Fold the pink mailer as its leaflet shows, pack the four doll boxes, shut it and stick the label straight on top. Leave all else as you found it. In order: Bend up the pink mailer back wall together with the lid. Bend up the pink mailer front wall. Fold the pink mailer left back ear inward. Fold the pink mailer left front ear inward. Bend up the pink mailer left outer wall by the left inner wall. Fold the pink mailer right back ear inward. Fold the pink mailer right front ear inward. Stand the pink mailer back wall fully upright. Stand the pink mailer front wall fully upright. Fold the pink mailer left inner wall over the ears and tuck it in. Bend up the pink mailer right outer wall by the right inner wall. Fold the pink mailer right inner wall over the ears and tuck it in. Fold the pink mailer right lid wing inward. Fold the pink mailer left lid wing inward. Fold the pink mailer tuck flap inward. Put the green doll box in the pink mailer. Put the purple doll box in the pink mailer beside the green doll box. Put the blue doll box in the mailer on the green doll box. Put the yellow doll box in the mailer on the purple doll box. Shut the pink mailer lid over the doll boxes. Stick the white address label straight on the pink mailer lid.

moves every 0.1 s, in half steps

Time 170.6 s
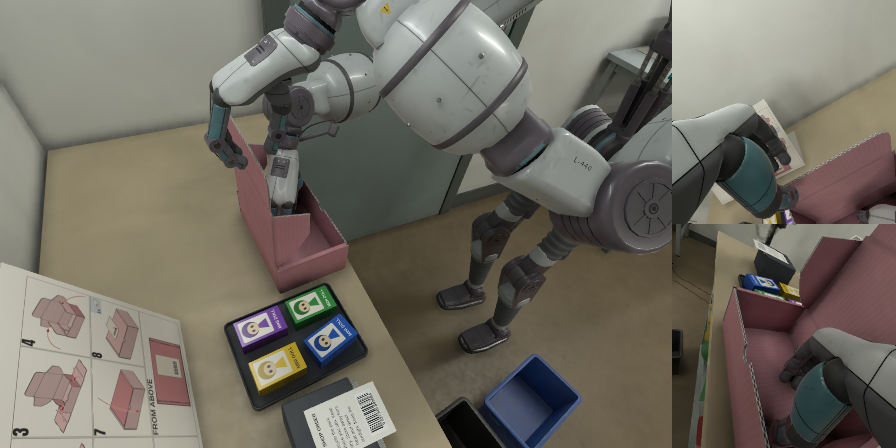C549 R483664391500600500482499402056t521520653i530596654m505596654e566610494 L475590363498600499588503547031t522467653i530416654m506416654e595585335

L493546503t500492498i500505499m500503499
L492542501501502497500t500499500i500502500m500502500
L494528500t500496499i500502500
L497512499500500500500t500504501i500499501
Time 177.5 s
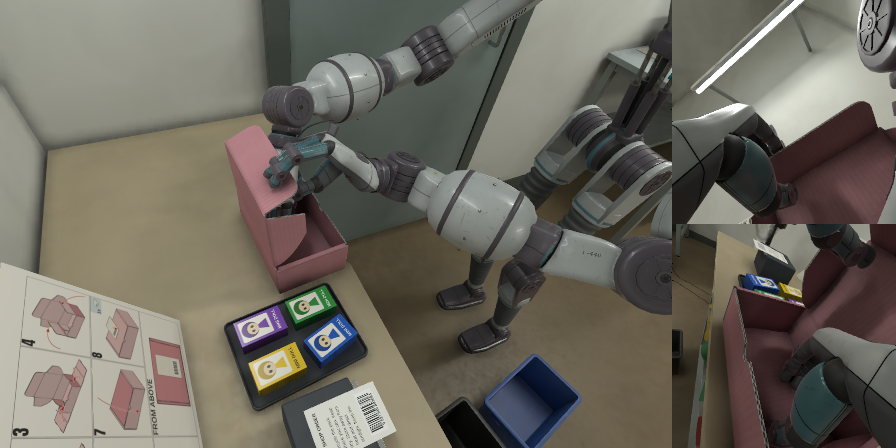C549 R482664391500600499482499402056t522519653i530596654m505596654e566611494 L484612369415529455526596514032t522466653i529413654m506414654e634621334

L530462516510500481500t500504500i501500500m500499500e515496485
Rt500500501 L536454520511500478500t500506500i500496500m500496500e512498487
L536458520512500478500t500505500m500496500e507498491
L522474512507500486500m500498500
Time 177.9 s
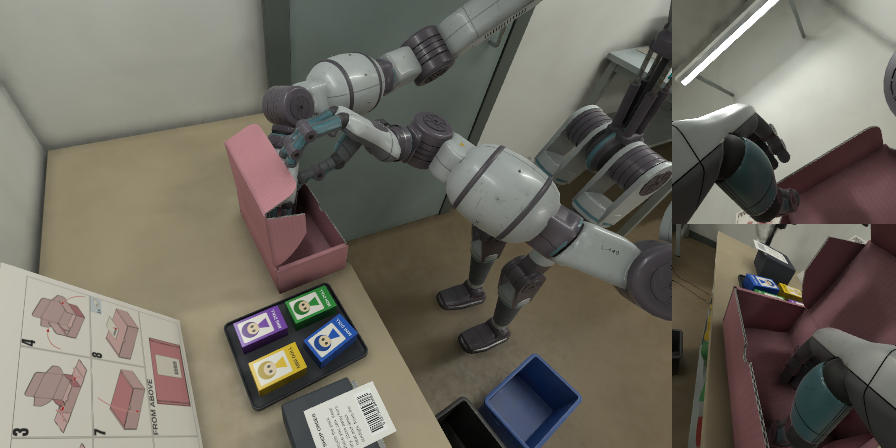C549 R483664391500600499482499402056t521520653i530596654m505596654e566611494 L492603373421545458540589521042t521472653i530410654m506410654e637620331

hold
hold
hold
hold
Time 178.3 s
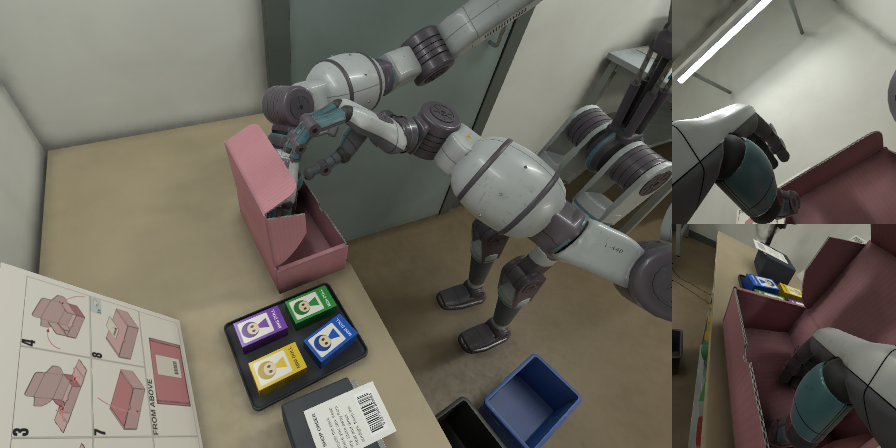C549 R482664391500600500482499402056t521520653i530596654m505596654e566611494 L493602374422547459542588522044t521474653i529410654m506410654e637620331

hold
L497502499
L498500496
hold
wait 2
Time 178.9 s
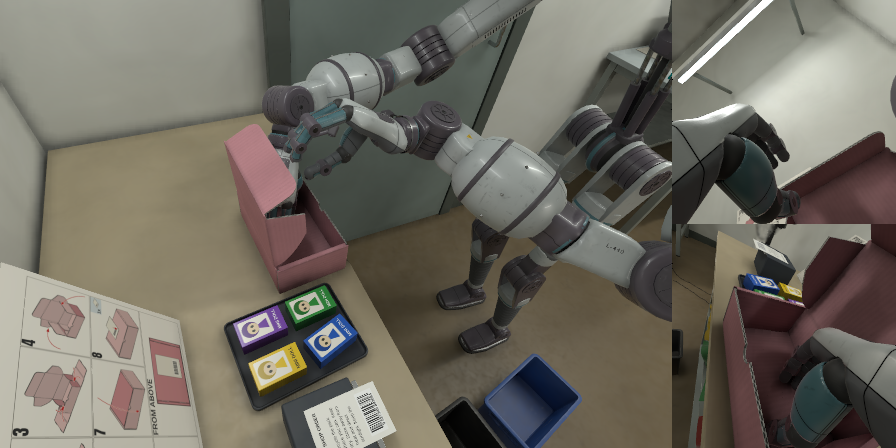C549 R482664391500600500482499402056t521520653i530596654m505596654e566611494 L493602373422547459542588522044t521474653i529410654m506410654e637620330

R495518515496504500500 L516498491499496472500t500502500i500499500m500499500
R492518529496508502500 L537492485498492447500m500498500e484478481
R489518537498512501500 L545488484498492436500t500502500i500498500e468466479
R490518539497512499500t498494500 L542496487496494432500e458466487
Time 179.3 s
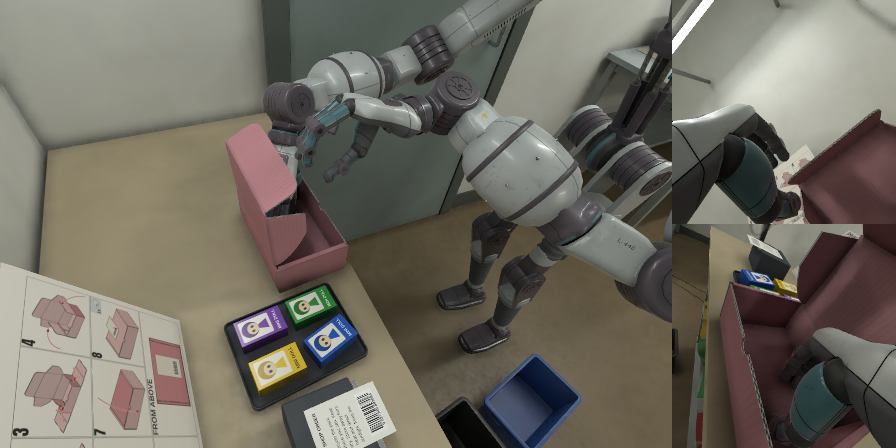C549 R481664395499600500476500403051t524525653i530596654m505596654e567611497 L501601370442568455566572523047t521476653i529408655m506408654e634616327

R488516539496510500500t497493500 L534500482495500435500t500502500i500498500m500498500e459462484
R489516537496510502500t496492500 L526508474498508438500e468458474
R493516525t496492500 L519514462501522444500t500502500i500498500m500498500
R497516510498502501500t497493501 L512518456504534446500
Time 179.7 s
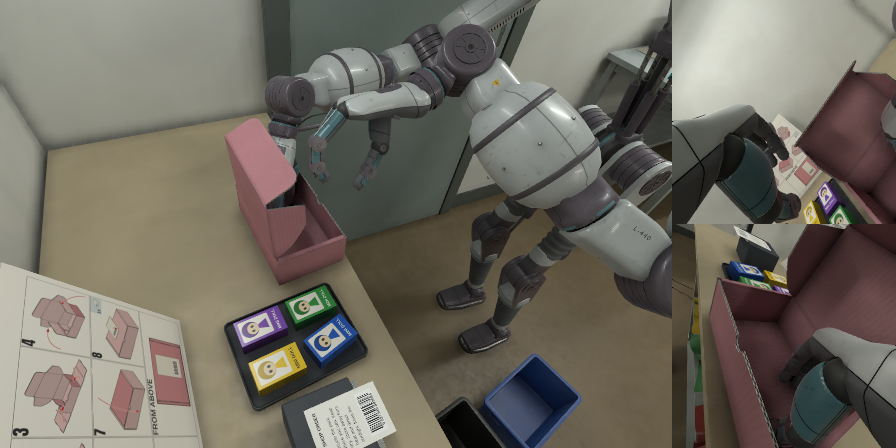C549 R479664401499600499470499405055t522521653i530596654m505596654e568612502 L509603365473585456592536514051t521477653i529406655m506406655e628607321

Rt497494501 L506524452507540448500t500502500i500498500m500498500
L500526452509542449500
L494528453510542451500t500503500i500498500m500498500
Rt499498500 L492528454508540451500t500502500
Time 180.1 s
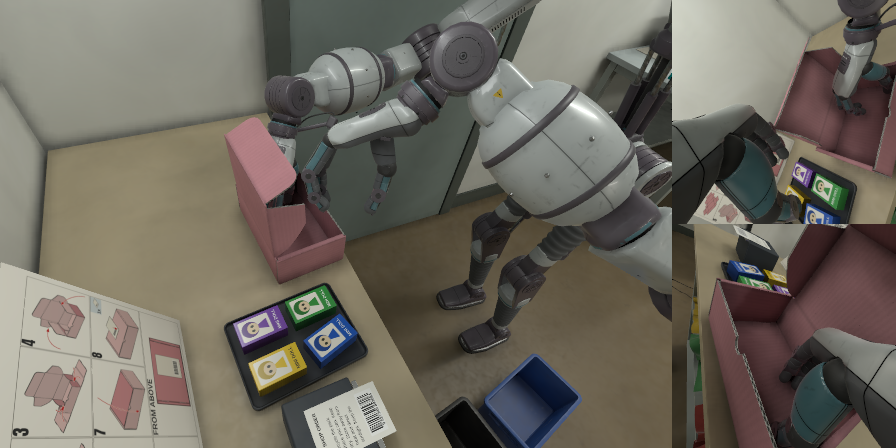C549 R479664401499600499470499405058t520517653i530596654m505596654e568612501 L511609356495593464599499484055t521479653i529404655m506404655e628596311

L486532454509542458500t500502500i500498500m500498500
Rt500499500 L480534456512546467500
L474534459516548476500t500501500
Rt500500501 L471534460520550485500t500502500i500499500m500499500
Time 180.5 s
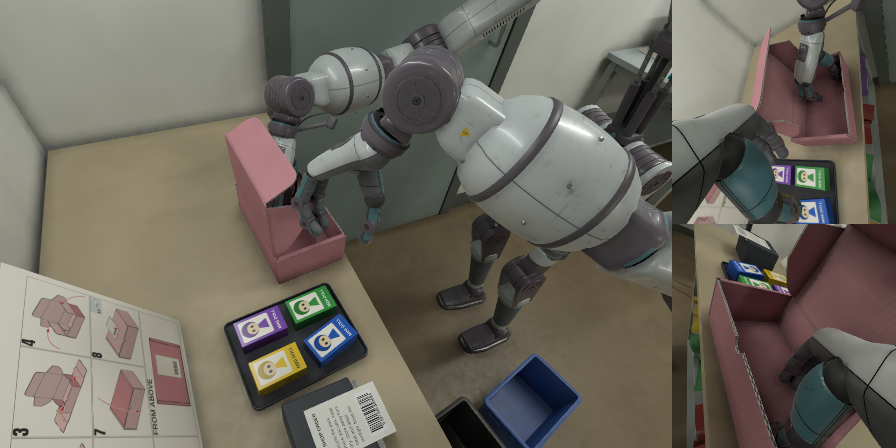C549 R479664401499600500470499405058t521518653i530596654m505596654e568612502 L509615347508595470584477451058t521481653i530403654m506402655e624589308

L464536461521550489500m500499500
Rt500501501 L462536459520550490500i500499500m500499500
L461538462520552490500i500499500m500499500
Rt500501500 L462538466518548491500
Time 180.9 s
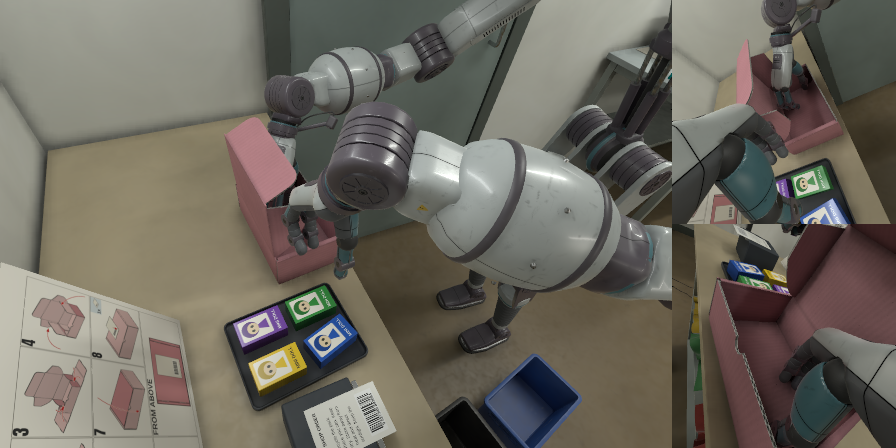C549 R479664401499600500470500405057t521518654i530596654m505596654e568612502 L501622339507598482557482420061t521483653i530402654m506401655e617586311

R502518504 L475524480510530494500
Rt500501500 L489508494
Rt500502500 L499502498
hold
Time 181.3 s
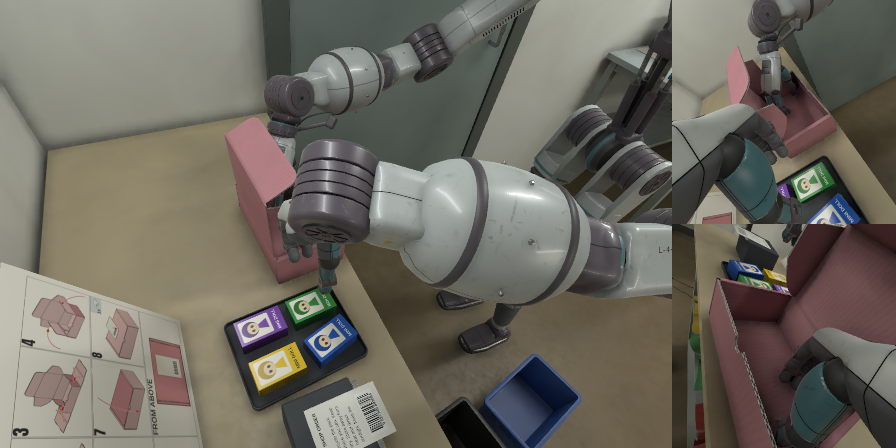C549 R479664401500600500470500405057t521519654i530596654m505596654e568612502 L498625337507599486545484412061t521483653i530401654m506401655e612584314

hold
Rt501502500
L496504500
hold
